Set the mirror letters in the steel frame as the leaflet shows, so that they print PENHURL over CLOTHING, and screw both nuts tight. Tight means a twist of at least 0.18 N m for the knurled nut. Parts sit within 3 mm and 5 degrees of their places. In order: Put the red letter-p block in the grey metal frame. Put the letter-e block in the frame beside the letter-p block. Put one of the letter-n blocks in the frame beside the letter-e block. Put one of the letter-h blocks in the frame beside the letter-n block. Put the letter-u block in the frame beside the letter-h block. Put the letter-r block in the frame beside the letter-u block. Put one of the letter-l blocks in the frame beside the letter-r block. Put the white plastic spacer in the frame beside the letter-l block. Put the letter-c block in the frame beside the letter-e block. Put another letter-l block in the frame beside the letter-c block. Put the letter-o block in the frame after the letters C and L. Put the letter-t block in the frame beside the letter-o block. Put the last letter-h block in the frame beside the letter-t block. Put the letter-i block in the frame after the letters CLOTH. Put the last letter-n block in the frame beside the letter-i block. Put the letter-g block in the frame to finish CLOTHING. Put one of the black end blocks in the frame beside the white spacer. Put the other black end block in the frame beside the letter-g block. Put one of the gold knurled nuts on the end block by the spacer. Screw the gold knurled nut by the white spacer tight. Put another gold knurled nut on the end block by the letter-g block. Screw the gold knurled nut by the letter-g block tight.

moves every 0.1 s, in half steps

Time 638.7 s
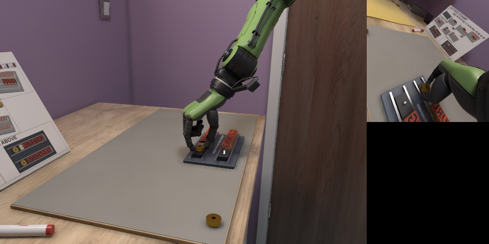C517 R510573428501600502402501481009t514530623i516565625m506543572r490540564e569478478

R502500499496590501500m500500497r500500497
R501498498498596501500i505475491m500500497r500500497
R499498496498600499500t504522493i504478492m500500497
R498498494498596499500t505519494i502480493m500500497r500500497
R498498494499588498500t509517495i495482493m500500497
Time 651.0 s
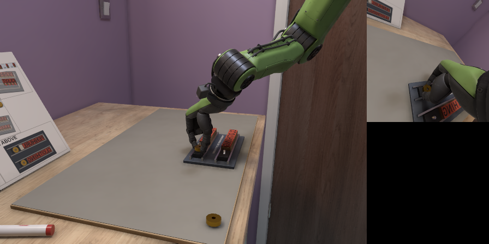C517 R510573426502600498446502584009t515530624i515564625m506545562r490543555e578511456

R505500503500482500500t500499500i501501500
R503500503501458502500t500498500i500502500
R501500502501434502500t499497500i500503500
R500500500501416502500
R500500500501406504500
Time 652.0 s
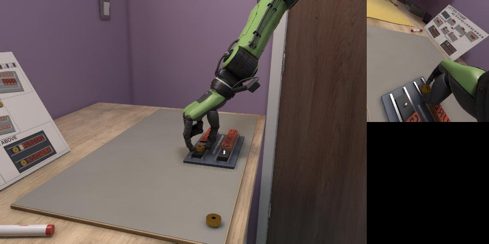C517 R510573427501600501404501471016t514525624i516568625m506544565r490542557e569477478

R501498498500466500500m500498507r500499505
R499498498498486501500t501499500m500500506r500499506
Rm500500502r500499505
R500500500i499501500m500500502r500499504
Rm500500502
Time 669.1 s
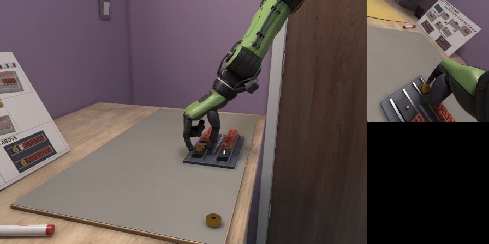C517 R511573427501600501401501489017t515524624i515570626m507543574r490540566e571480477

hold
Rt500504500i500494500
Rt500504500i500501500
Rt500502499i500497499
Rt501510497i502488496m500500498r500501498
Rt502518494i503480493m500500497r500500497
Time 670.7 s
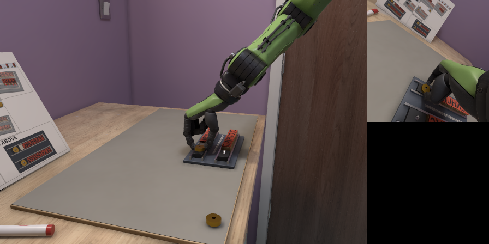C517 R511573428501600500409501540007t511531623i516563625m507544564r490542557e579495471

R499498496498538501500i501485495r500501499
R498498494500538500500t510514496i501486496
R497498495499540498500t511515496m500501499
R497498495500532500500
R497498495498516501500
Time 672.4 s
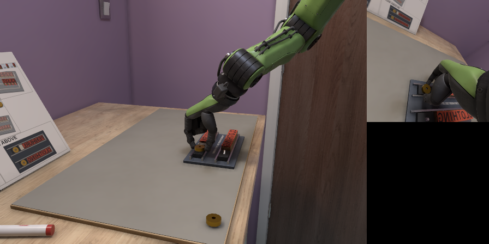C517 R511573427501600498425502567015t511527624i515569625m507545564r490542557e579505463

Rt504496501r500499505
Rm499500506r500499506
Rt502499500m499500502r500499505
R500490500501500502500m500500502r500499504
R500472500503500503500m500500502
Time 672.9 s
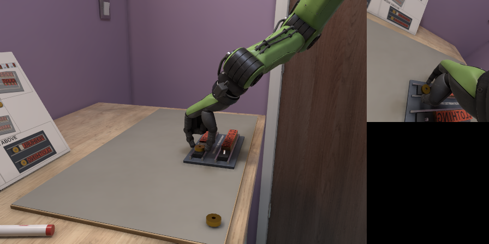C517 R511572427501600499425502567019t514524624i515571626m506544570r490540565e579504463

R492460494503492505500
R480460480502482508500m500500502
R466466468500472506500t500498500i500501500m500500502
R453474455500464506500m500500502
R445482442500460506500m500500502
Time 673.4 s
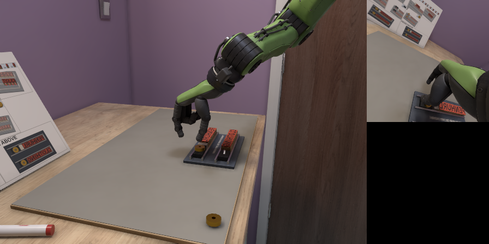C517 R502563420495600499413496549021t515522624i515572626m506544573r490540566e575501465

R444490430499460504500
R450494422499460504500
R457496416499460504500
R465494414500460506500
R471494415502462506500
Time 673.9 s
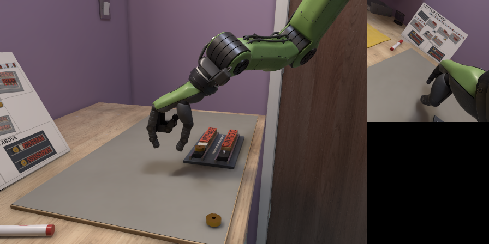C517 R492561401492600497402493519021t514522624i515572626m506544574r490540566e572513452

R476498417503462505500
R479502421507464502500
R478508427512468499500
R479514431515470494500
R483518436514474492500
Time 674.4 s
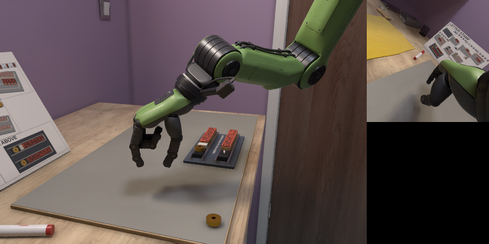C517 R486563380493600504401493485021t515522624i515572626m506544574r490540566e570523432

R487516443512478491500
R492512461508484492500
R497506482505492497500
hold
hold
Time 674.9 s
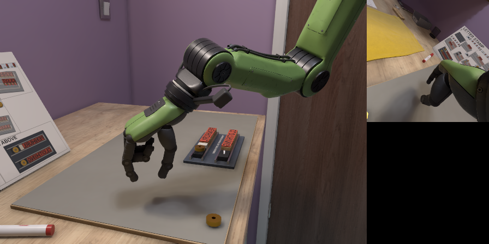C517 R484565374496600509403499476021t515522624i515572626m506544574r490540566e568526421

hold
hold
B499500501
B491500506
B476500516
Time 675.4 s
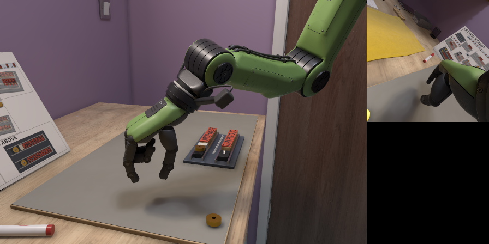C517 R485566373496600509403499475021t515522624i515572626m506544574r490540566e568526421

B460499526
R509494502 B449498533
B446498536
R502498499500500500500 B449499532
R496502499 B460499525
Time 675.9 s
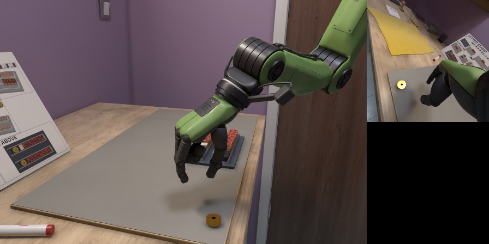C517 R508565372495600508407498464021t515522624i515572626m506544574r490540566e583526428

B475500517
R495504497 B491500511
B500500515
B502500525
R499500496 B500500528
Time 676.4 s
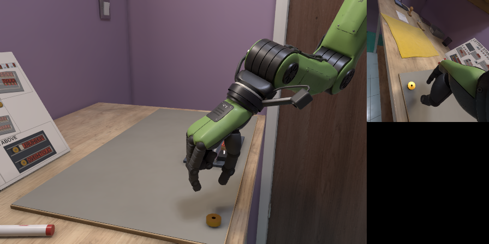C517 R512565365495600508409499458021t515522624i515572626m506544574r490540566e585526428

B500500516
R503496503
hold
R498502501
hold
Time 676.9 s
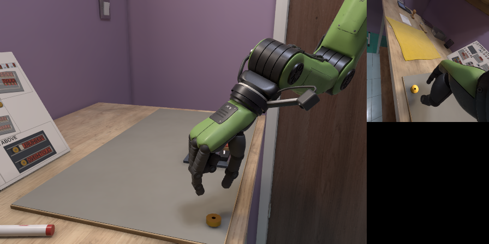C517 R512565363495600508410499456021t515522624i515572626m506544574r490540566e584526426

hold
hold
hold
hold
hold
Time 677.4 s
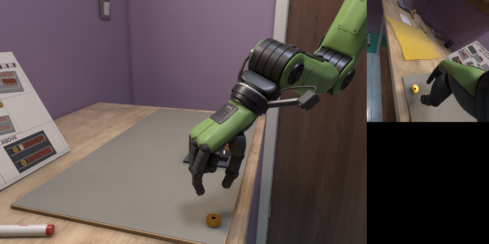C517 R512565363495600508410499456021t515522624i515572626m506544574r490540566e584526426

R499512490499498498500
R501524481497498497500
R501530479497498497500
R498530486
R500528492499498498500
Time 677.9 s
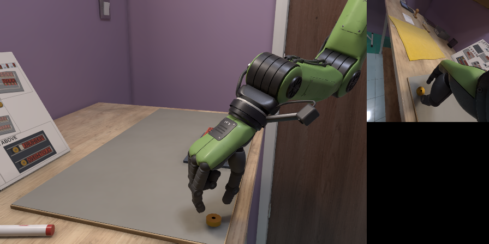C517 R512571359497600507411500455021t515522624i515572626m506544574r490540566e585527422

R499526498
R500524500498500499500
R500524500t500504500i500495500
R502520499i500494500
R500514500t500504500i500494500
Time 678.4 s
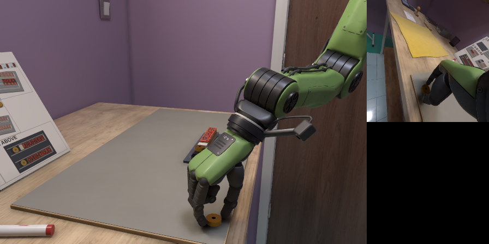C517 R513577359498600506411500455015t515525624i515568626m506544574r490540566e586527421

Rt500504500i500494500
Ri500494500
Rt500503500i500494499
Rt500499500i501492499
Rt501502500i501494499
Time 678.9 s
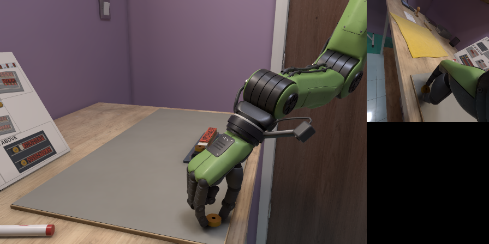C517 R512577359497600505411500455012t515526624i515564626m506544574r490540566e586527421

Rt501511497i502487496m500500498r500500498
Rt502519494i503481493m500500497r500500497
R502492501t502521493i504479492m500500497
R503476503t502520494m500500497r500500497
R502452508501502502500m500500497r500500497
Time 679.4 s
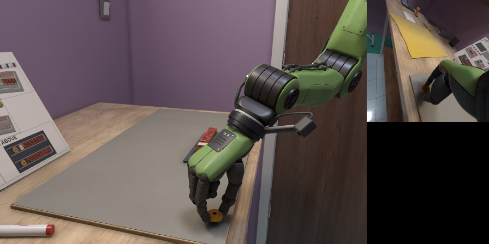C517 R513574359497600506411500455009t514529624i517562626m507544570r490540562e586527422

R503440520499506504500m500500497
R509444547492512510500m500500497r500500497
R516456574487516512500
R520470592485516512500t504520494m500500497r500501497
R519478594485510512500
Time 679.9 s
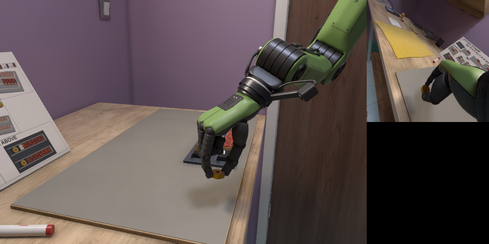C517 R515563375488599498407488466009t514529624i517562626m507544566r490541558e587523442

R518488592488506509500m500500497
R517492589493504504500r500501499
R519496586499506498500
R519498588502508493500t504520494m500501499r499501499
R519498588506510492500
